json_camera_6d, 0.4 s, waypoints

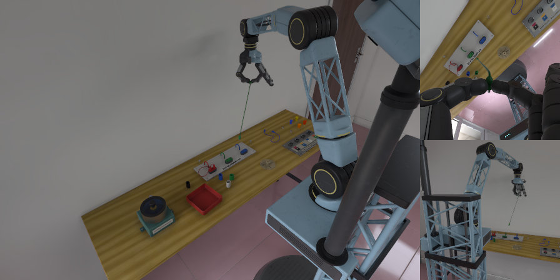R 222 -315 1334, 10 83 55, 97 4 -24, 4, tips 0 -16 158, 30 106 172, 0 12 160, -30 110 169. Base. Camera 1051, -5 -81 -59
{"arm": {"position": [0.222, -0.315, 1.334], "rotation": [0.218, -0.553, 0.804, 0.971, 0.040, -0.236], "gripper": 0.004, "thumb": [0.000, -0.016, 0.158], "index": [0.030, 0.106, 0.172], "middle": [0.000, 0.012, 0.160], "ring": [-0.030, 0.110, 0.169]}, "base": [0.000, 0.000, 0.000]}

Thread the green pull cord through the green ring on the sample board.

{"arm": {"position": [0.295, -0.337, 1.421], "rotation": [0.410, -0.542, 0.733, 0.906, 0.151, -0.395], "gripper": 0.000, "thumb": [0.000, -0.013, 0.156], "index": [0.030, 0.111, 0.168], "middle": [0.000, 0.006, 0.157], "ring": [-0.030, 0.111, 0.167]}, "base": [0.000, 0.000, 0.000]}
